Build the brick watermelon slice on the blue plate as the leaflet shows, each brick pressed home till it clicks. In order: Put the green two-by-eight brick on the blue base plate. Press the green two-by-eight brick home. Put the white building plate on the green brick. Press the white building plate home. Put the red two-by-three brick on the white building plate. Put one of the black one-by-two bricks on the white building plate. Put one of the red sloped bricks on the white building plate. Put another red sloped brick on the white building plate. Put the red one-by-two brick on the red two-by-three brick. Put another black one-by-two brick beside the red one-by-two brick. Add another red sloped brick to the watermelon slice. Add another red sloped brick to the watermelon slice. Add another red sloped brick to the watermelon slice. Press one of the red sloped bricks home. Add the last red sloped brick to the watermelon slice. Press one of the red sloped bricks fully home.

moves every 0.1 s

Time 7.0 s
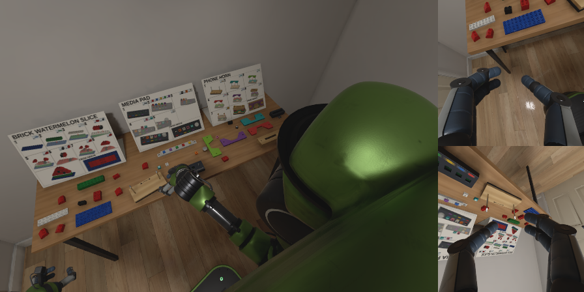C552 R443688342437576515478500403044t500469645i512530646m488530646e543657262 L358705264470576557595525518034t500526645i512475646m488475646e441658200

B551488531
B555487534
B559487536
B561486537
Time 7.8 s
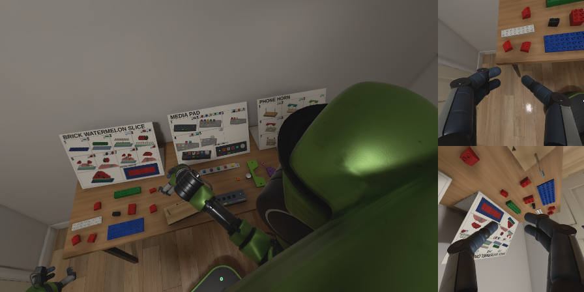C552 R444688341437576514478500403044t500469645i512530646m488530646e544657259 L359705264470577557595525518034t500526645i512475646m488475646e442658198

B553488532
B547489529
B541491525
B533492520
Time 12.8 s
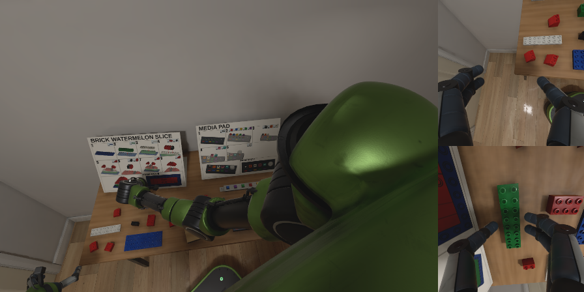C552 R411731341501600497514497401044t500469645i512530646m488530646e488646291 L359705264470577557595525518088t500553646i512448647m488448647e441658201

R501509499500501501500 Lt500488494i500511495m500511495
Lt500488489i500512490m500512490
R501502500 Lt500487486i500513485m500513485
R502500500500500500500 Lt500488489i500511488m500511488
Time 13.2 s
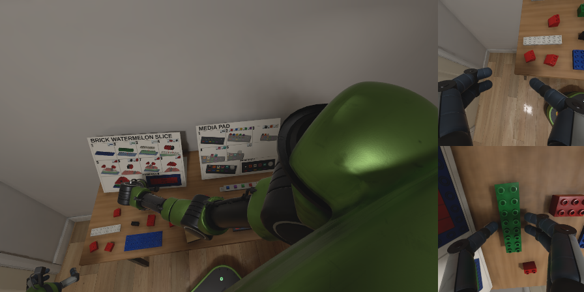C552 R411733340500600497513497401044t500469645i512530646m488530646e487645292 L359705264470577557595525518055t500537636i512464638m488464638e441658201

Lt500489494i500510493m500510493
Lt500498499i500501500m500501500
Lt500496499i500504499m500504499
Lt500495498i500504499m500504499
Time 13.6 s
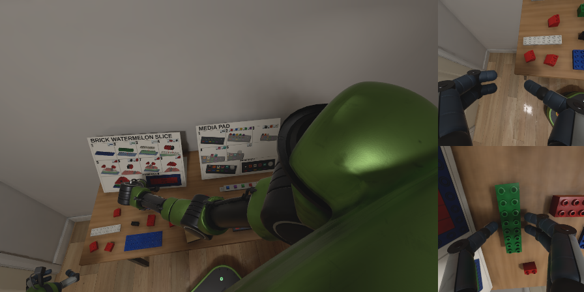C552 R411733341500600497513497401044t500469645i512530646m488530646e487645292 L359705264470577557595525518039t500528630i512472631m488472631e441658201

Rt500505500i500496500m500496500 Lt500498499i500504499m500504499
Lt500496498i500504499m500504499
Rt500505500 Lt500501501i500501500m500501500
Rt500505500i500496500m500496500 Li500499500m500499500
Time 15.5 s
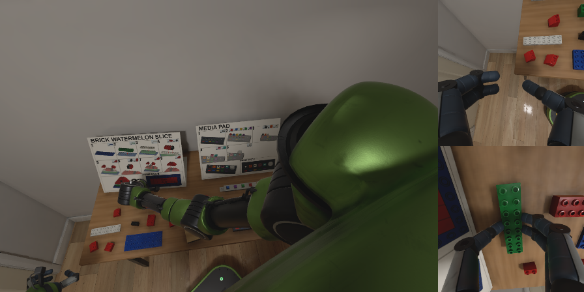C552 R411733341500600497513497401026t500480644i512523646m488523646e487645292 L359705264470577557595525518034t500526630i512475630m488475630e441658201

R501495499
R501489497
R502481493
R503474485
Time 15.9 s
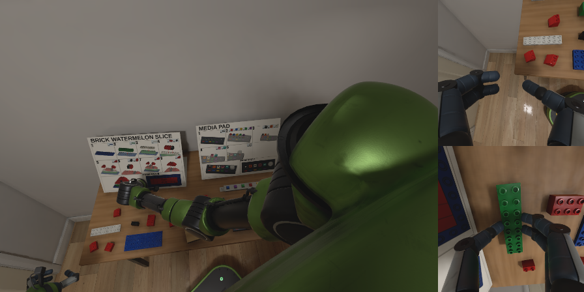C552 R411730340500600497513497401026t500480644i512523646m488523646e489646291 L359705264470577557595524518034t500526630i512475630m488475630e441658200

R504471473
R506474462
R506480452
R507487447
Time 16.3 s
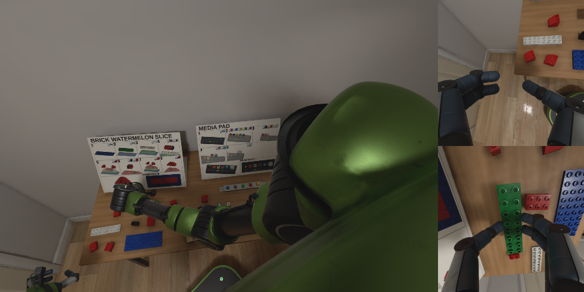C552 R413722329500600498513498401026t500480644i512523646m488523646e495650285 L359705264470577557595525518034t500526630i512475630m488475630e441658201

R507494444
R507501444
R507506446500501500500
R507511451
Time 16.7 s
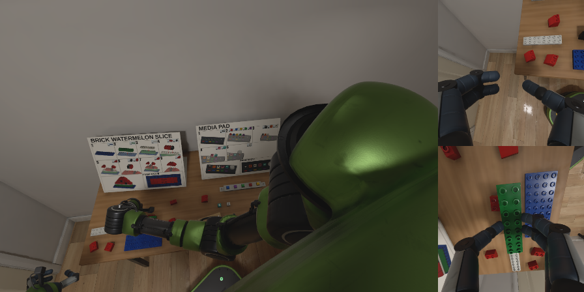C552 R414721311500600498513498401026t500480644i512523646m488523646e501653278 L359705264470577557595525518034t500526630i512475630m488475630e441658201

R506514457
R505516466
R504517475
R503515485
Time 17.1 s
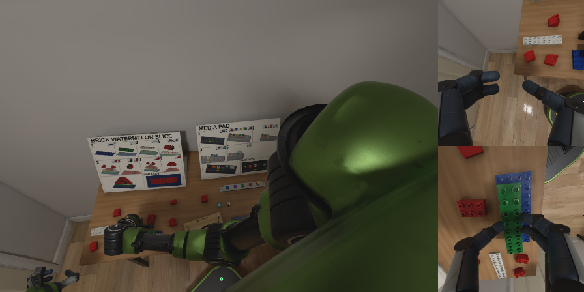C552 R416726298500600498512498401026t500480644i512523646m488523646e503654275 L359705264470577557595525518034t500526630i512475630m488475630e441658201

R502511492
hold
hold
hold
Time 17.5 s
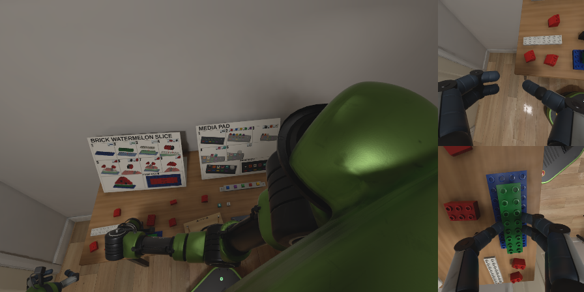C552 R416729296500600498512498401026t500480644i512523646m488523646e502654274 L359705264470577557595524518034t500526630i512475630m488475630e441658201

Rt500519493i500481493m500481493
hold
hold
R501501502497500499500
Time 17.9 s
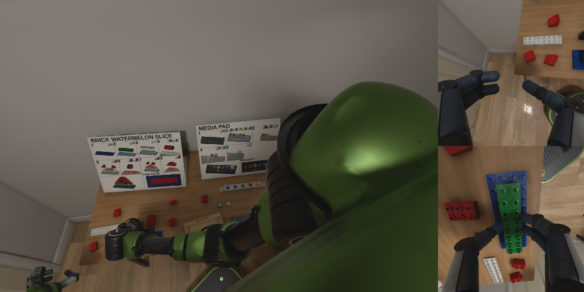C552 R416729296500600498512498401026t500480645i512523646m488523646e502654274 L359705264470577557595525518034t500526630i512475630m488475630e441658201

R501502503495500499500
R501503503
R501503501
R501502500
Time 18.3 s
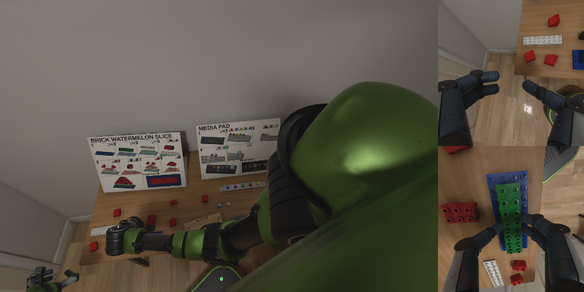C552 R416731297501600493512493401026t500480645i512523646m488523646e501653275 L359705264470577557595524518034t500526630i512475630m488475630e441658201

R501502500
R502504500
R502507500
R502509500
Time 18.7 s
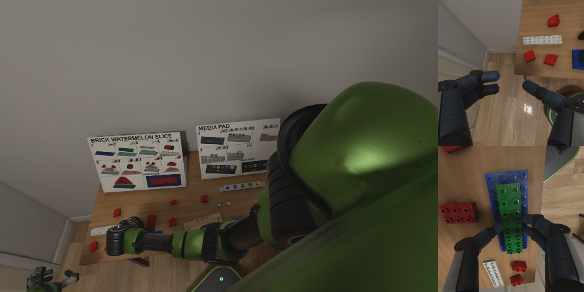C552 R415731297501600493512493401026t500480645i512523646m488523646e501653275 L359705264470577557595525518034t500526630i512475630m488475630e441658201

R502510500
R502510500
Rt500521491i500484495m500484495
hold
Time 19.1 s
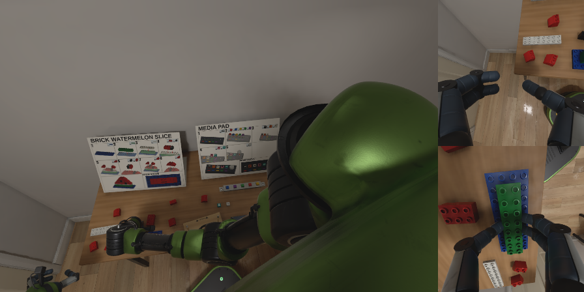C552 R415732298501600494512494401025t500481644i512523646m488523646e500653276 L358705264470577557595525518034t500526630i512475630m488475630e440658201

hold
R502504499t500510497i500491498m500491498
R502500500t500499501i500499500m500499500
R502499500t500498501i500501500m500501500
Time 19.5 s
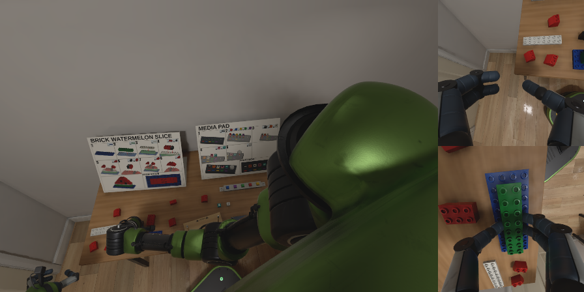C552 R415731297501600493512493401028t500480644i512525646m488525646e500653275 L359705264470577557595525518034t500526630i512475630m488475630e440658201

Rt500497500i500502500m500502500
Rt500496500i500503500m500503500
Rt500493500i500504500m500504500
R502496499t500493500
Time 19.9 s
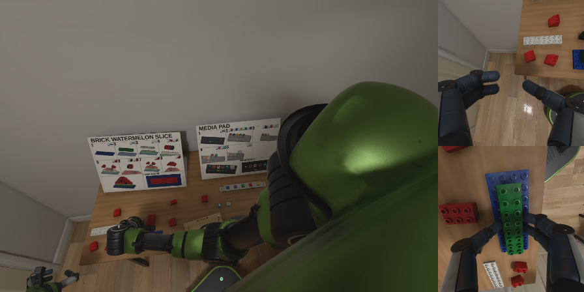C552 R416732297501600493512493401037t500474645i512528646m488528646e501653275 L359705264470577557595524518034t500526630i512475630m488475630e441658201

R501493499t500494501i500501501m500501501
R501489500
R501487500
R501486500
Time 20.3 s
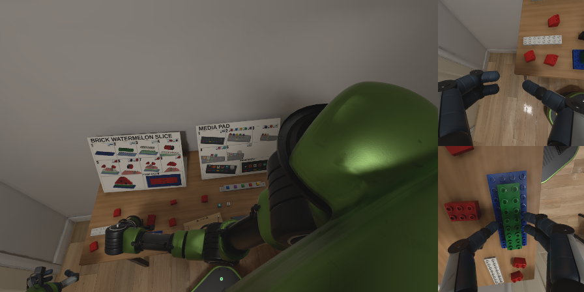C552 R416728297501600493512493401042t500470645i512529647m488529647e502654275 L359705264470577557595524518034t500526630i512475630m488475630e441658201

R502488500
R502491500
hold
hold
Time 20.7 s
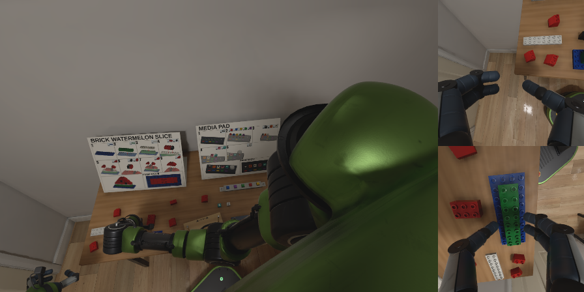C552 R416726297501600493512493401042t500470645i512529647m488529647e502654275 L359705264470577557595525518034t500526630i512475630m488475630e441658201

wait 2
Rt500505500i500494500m500494500
hold
Rt500505500i500494500m500494500
Rt500505500i500494500m500494500
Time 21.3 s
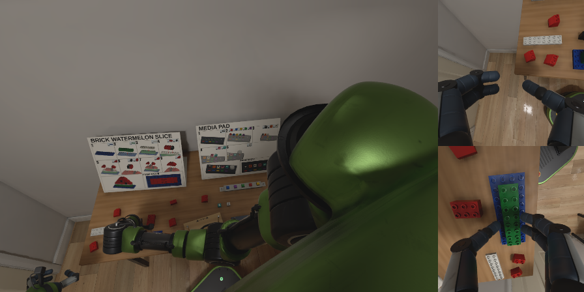C552 R416726297501600493512493401032t500474645i512524647m488524647e502654275 L359705264470577557595524518034t500526630i512475630m488475630e441658201

R501499500t500505500i500494500m500494500
Rt500505500i500494500m500494500
Rt500505500i500494500m500494500
Rt500505500i500494500m500494500
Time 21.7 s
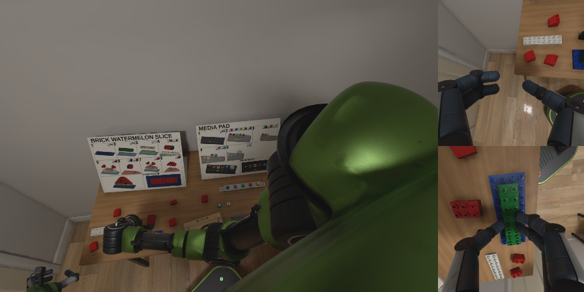C552 R416725297501600493512493401020t500480645i512517647m488517647e502654275 L359705264470577557595525518034t500526630i512475630m488475630e441658201

Rt500505500i500494500m500494500
Rt500505500i500494499m500494499
Rt500505500i500494499m500494499
Rt500505500i500494500m500494500
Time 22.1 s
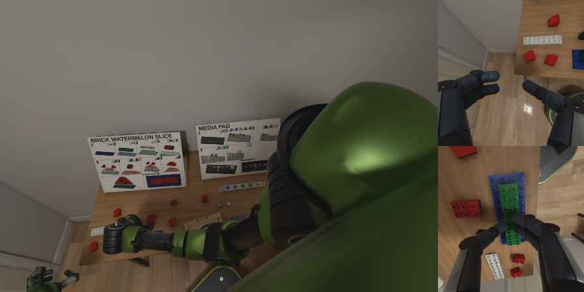C552 R416725297501600493512493401007t500486645i512510646m488510647e502654275 L359705264470577557595524518034t500526630i512475630m488475630e441658201

Rt500505500m500495500
Rt500505500i500495500m500495500
Rt500505500
Rt500501500i500499500m500499500
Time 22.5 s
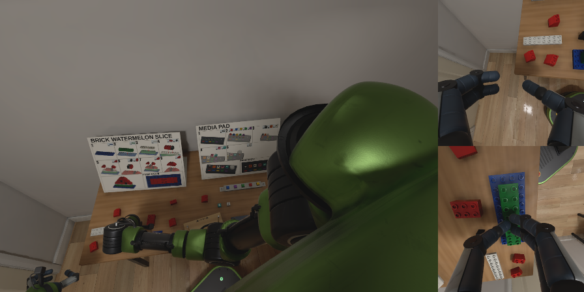C552 R416725297501600493512493401000t500492645i512505647m488505647e502654275 L359705264470577557595524518034t500526630i512475630m488475630e441658201

Rt500506497i500495498m500495498
Rt500513493i500489495m500489495
R501498500t500519489i500484492m500484492
Rt500516491i500486493m500486493
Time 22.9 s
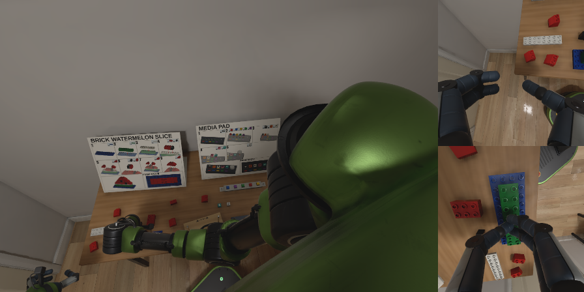C552 R416725297501600493512493401000t500497643i512501645m488501645e502654275 L359705264470577557595524518034t500526630i512475630m488475630e441658201

R501498499t500509496i500492496m500492496
Rt500502500i500498499m500498499
Rt500498501i500501500m500501500
Ri500501500m500501500
R502500499t500499500
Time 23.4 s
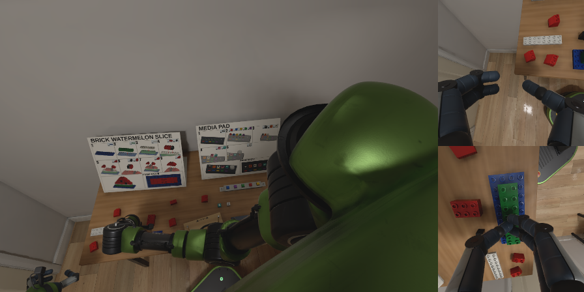C552 R416725297501600493512493401000t500494644i512503646m488503646e502654275 L359705264470577557595524518034t500526630i512475630m488475630e441658201

hold
R502501499
hold
R501501500
R501501500
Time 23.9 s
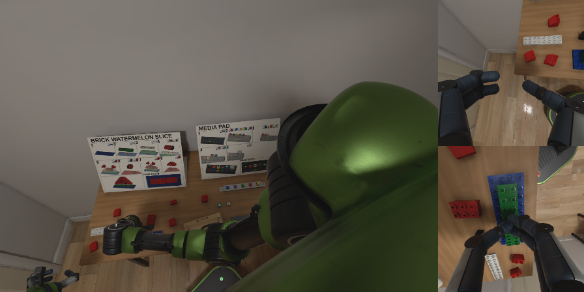C552 R416726297501600493512493401000t500494644i512503646m488503646e502654275 L359705264470577557595525518034t500526630i512475630m488475630e441658201

R501501500
hold
R501501500t500501500i500499500m500499500
R501503500
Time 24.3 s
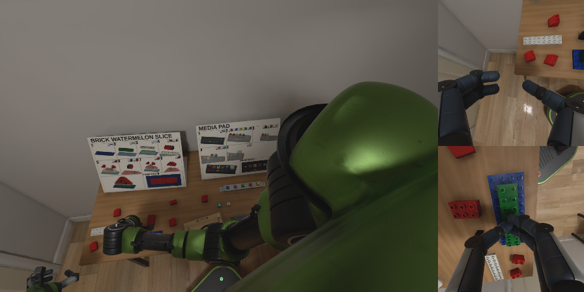C552 R416726297501600493512493401000t500494644i512503646m488503646e502654275 L359705264470577557595525518034t500526630i512475630m488475630e441658201

R501506500
R502511499
R502514499
R503518498t500503499i500496498m500496498
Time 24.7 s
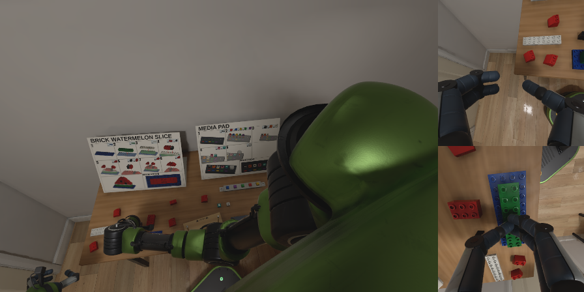C552 R415727297500600494512494401000t500497642i512503646m488503646e501654275 L359705264470577557595525518034t500526630i512475630m488475630e440658201

R503522497t500510496i500489495m500490495
R503525497t500514493i500484492m500484492
R503526496t500509496i500488494m500488494
Rt500505498i500494498m500494498
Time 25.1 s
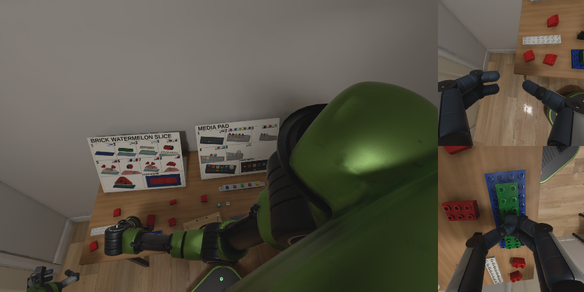C552 R414729298500600494512494401000t500499641i512499643m488499643e499653276 L358705265470576557595525518034t500526630i512475630m488475630e439658202

R503521500t500501501i500498501m500499501
Rt500498502i500501502m500501502
R503516500 L498501502
R498502502500500500500 L498502502
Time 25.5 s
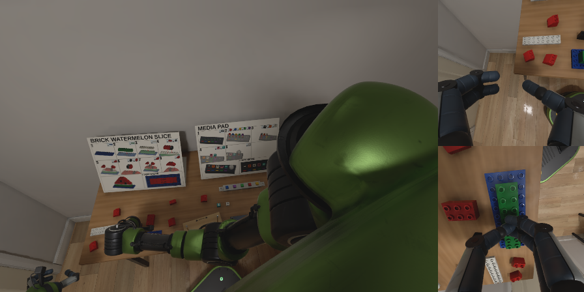C552 R414729297500600494512494401000t500499641i512499643m488499643e499653276 L358705264469576557595525518034t500526630i512475630m488475630e439658202

hold
R498502501
L500499500
hold
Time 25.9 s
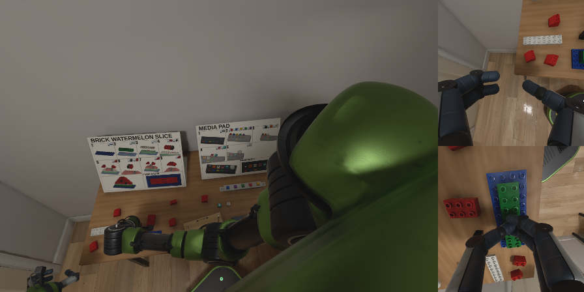C552 R414728297500600494512494401000t500498642i512501645m488501645e501653275 L359706264470577557595524518034t500526630i512475630m488475630e441658201

R502503499
R502502499
R502501499i500499500m500499500
R503500500t500498501
Ri500499500m500499500
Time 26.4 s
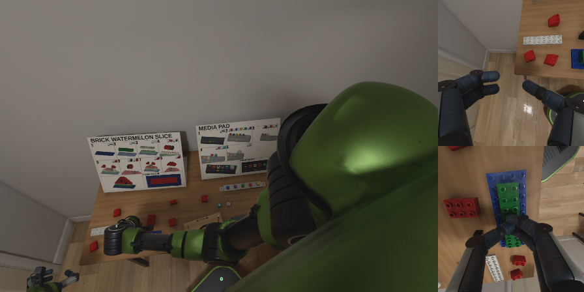C552 R414728297500600494512494401000t500498642i512501645m488501645e501653275 L359706264470577557595525518034t500526630i512475630m488475630e441658201

R503498500
R502496500t500500501
R502495500t500501500i500498499m500498499
Rt500502499i500497498m500497498
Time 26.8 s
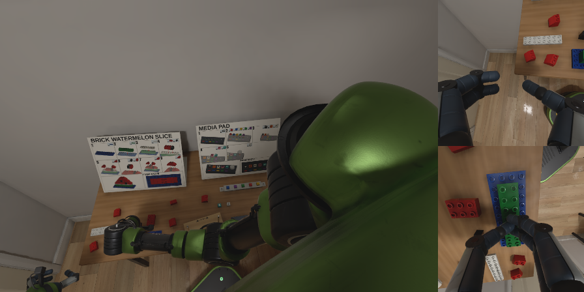C552 R415727297500600494512494401000t500497643i512502646m488502646e502654275 L359705264470577557595524518034t500526630i512475630m488475630e441658201

Rt500503499i500495498m500495498
Rt500504499i500495497m500495497
Ri500494497m500494497
Rt500505498
hold
R501499499t500497500i500502499m500502499 L502497502500497498500
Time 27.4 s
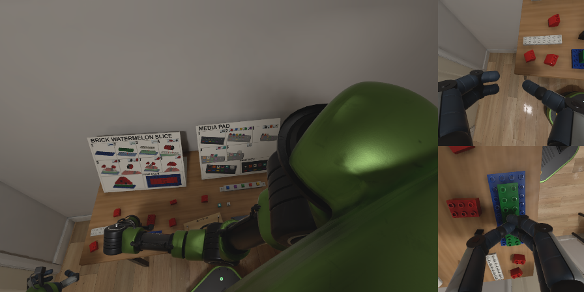C552 R415727297500600494512494401000t500498642i512502646m488502646e502654275 L359706264470577557595524518034t500526630i512475630m488475630e441658201

R501498500t500483503i500513501m500513501 L503495505499492496500
R501497500t500476503i500527501m500527501 L505495512498484492500
R502496500t500472503 L506497520497477489500
R502494500i500519501m500519501 L508500528497471486500
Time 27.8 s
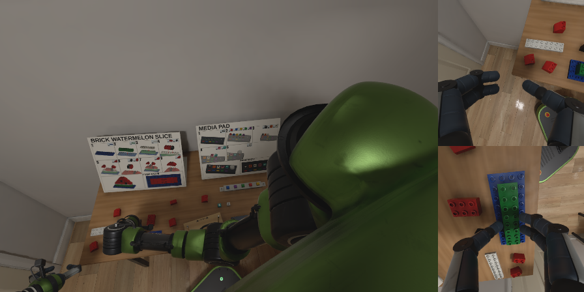C552 R415726297500600494512494401033t500474645i512524647m488524647e502654275 L360705268467581549592516535034t500526630i512475630m488475630e442658201

R502492500m500509500 L509503533497468485500
R502490500500502501500i500504500 L510507535497467484500
R503488501499505502500 L511509537497467484500
R509482505498513505500 L511512538497466484500
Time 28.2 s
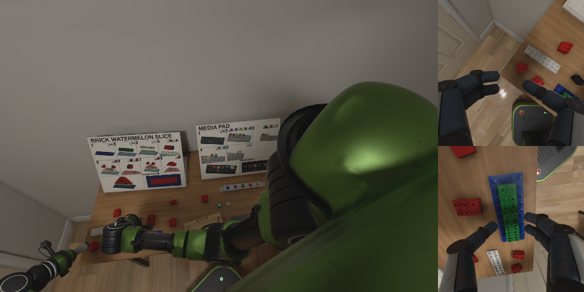C552 R415723297499600493509493401045t500468645i512530647m488530647e503654275 L363707279468589532574503567034t500526630i512475630m488475630e441658203

R515476510497522508500 L511514538497466484500
R524474515496531511500t500501500 L510515538497466483500
R530476519496536513500 L510517538497466483500
R535480522495538514500 L510519538497466483500
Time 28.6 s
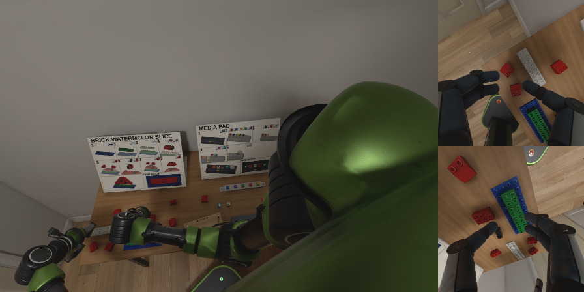C552 R422715302483598492476488404045t500469645i512530647m488530647e511656275 L366713291476596517543495590034t500526630i512475630m488475630e437657208

R536483523495539514500 L510521537497467484500
R537486523495540514500 L509524536497467484500
R537488523495540514500 L508527534497467484500
R538490524496540514500 L507529528497470486500
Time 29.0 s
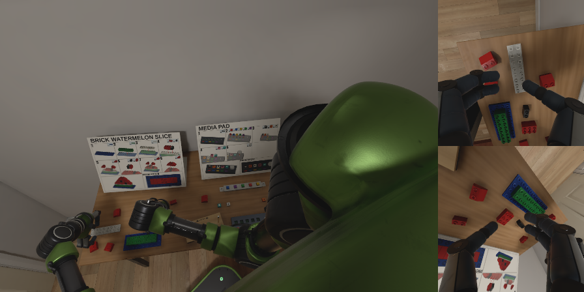C552 R434710310464593499439476424045t500469645i512530647m488530647e524658274 L368722303491599506505495600034t500526630i512475630m488475630e431654217

R538491524496539514500 L506529522497474488500
R537492523496539514500 L504523513498482492500
R537493522495540514500 L503516506499489495500
R535495521495540515500 L501508501
